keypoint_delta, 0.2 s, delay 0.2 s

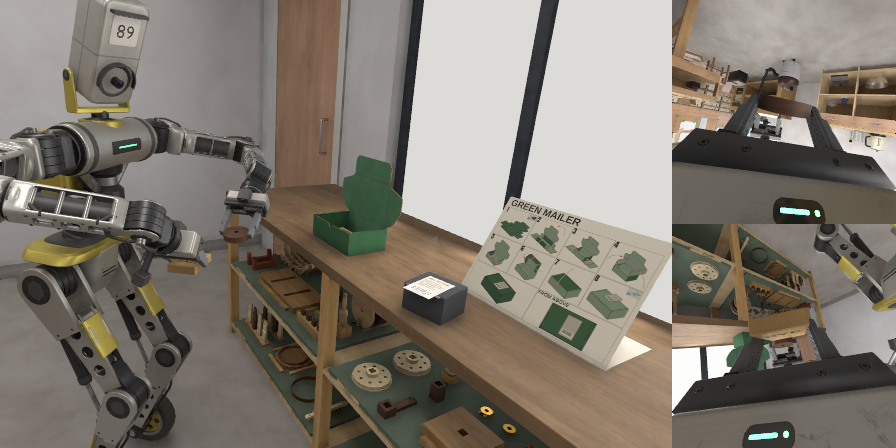R -295 371 863, 8 65 76, -99 0 11, 59. L -238 376 1079, -14 59 -80, 99 0 -17, 67. Base. Camera 1330, 2 30 95, 100 -6 0

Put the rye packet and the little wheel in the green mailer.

R501500501495499501504499500 L500500501496500501505499500 B598510623
